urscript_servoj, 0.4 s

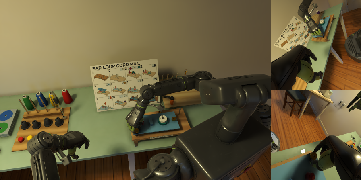R joints 78 7 -90 84 102 -58 -41, 388 135 861, 0 0 -100, -35 94 0, 14, tips 15 26 125, 15 67 126, 6 43 74, -10 41 65, -21 39 60. L joints 76 99 -67 103 127 -80 -62, 332 432 996, -1 -1 -100, -40 92 0, 25, tips 15 -19 125, 15 -74 125, 7 -44 74, -10 -41 66, -21 -39 60. Torso joints 380. Base. Camera -144 405 1770, 63 -32 -71, -48 -88 -3
servoj([1.3635, 0.1304, -1.5627, 1.4621, 1.7808, -1.0069, -0.7190]) # right
rq_move(219) # right
set_thumb([0.015, 0.026, 0.125]) # right
set_index([0.015, 0.067, 0.126]) # right
set_middle([0.006, 0.043, 0.074]) # right
set_ring([-0.010, 0.041, 0.065]) # right
set_little([-0.021, 0.039, 0.060]) # right
servoj([1.3184, 1.7231, -1.1771, 1.7909, 2.2121, -1.3982, -1.0857]) # left
rq_move(188) # left
set_thumb([0.015, -0.019, 0.125]) # left
set_index([0.015, -0.074, 0.125]) # left
set_middle([0.007, -0.044, 0.074]) # left
set_ring([-0.010, -0.041, 0.066]) # left
set_little([-0.021, -0.039, 0.060]) # left
set_torso([0.380])
set_base([0.000, 0.000, 0.0000])

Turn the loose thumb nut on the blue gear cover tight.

servoj([1.3485, 0.1030, -1.5433, 1.4044, 1.8265, -1.0713, -0.8493]) # right
rq_move(255) # right
set_thumb([0.015, 0.032, 0.124]) # right
set_index([0.016, 0.060, 0.125]) # right
set_middle([0.006, 0.044, 0.074]) # right
set_little([-0.021, 0.039, 0.059]) # right
rq_move(189) # left
set_thumb([0.015, -0.019, 0.124]) # left
set_ring([-0.010, -0.040, 0.065]) # left
set_little([-0.022, -0.039, 0.059]) # left
set_base([0.000, 0.000, -0.0004])
